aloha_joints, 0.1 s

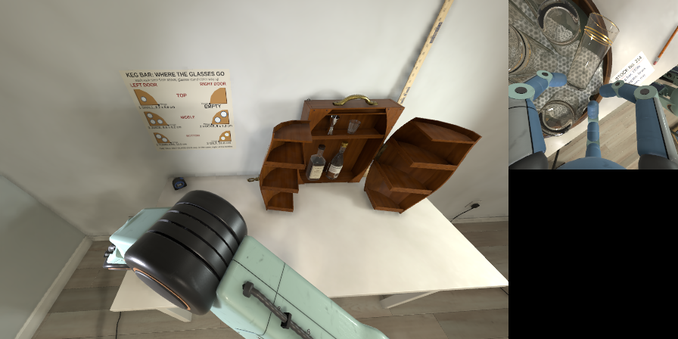R joints -63 48 88 -31 57 -123, 300 431 118, 24 -32 -92, -87 -48 -6, 43, tips 0 -51 141, 16 9 136, -16 9 137. Torso joints 306. Base. Head -3 43. Camera 53 206 784, 73 -4 -68, -5 -100 0
[-1.108, 0.842, 1.532, -0.546, 1.001, -2.154, 0.30, 0.000, -0.051, 0.141, 0.016, 0.009, 0.136, -0.016, 0.009, 0.137, 0.306, 0.000, 0.000, 0.000, -0.050, 0.749]

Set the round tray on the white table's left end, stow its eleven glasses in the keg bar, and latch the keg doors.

[-1.108, 0.843, 1.531, -0.546, 1.001, -2.154, 0.27, 0.000, -0.052, 0.141, 0.012, 0.007, 0.139, -0.013, 0.007, 0.140, 0.306, 0.000, 0.000, 0.000, -0.050, 0.749]
